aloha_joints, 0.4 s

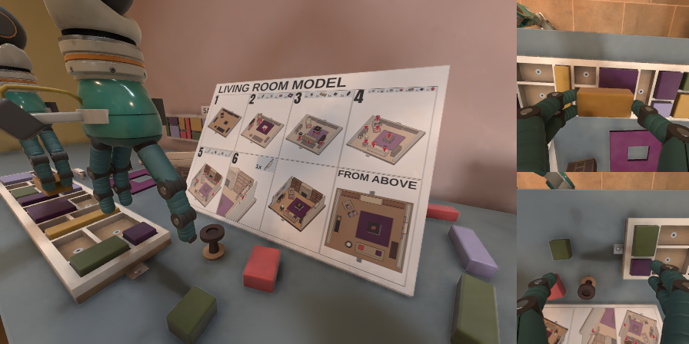R joints 136 18 -114 89 124 -55 26, 415 95 105, 1 -1 -100, 60 80 0, 123, tips 0 -71 145, 12 69 146, -12 69 147. L joints 107 68 -99 77 -73 73 78, 575 327 104, 1 0 -100, 64 77 0, 68, tips 0 45 145, 12 -39 146, -12 -39 146. Torso joints 446. Base. Camera 198 -14 229, 93 -14 -34, -15 -99 0
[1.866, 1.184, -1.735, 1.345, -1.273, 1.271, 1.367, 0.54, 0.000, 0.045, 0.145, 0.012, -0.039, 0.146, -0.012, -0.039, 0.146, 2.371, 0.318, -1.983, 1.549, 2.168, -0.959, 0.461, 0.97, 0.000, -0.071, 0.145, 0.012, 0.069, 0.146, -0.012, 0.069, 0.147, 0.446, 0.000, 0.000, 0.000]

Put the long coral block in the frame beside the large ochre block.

[1.850, 1.101, -1.719, 1.197, -1.254, 1.295, 1.295, 0.42, 0.000, 0.029, 0.143, 0.012, -0.026, 0.144, -0.012, -0.026, 0.144, 2.412, 0.377, -1.940, 1.574, 2.191, -1.021, 0.448, 0.98, 0.000, -0.070, 0.145, 0.012, 0.070, 0.146, -0.012, 0.070, 0.146, 0.446, 0.000, 0.000, 0.000]
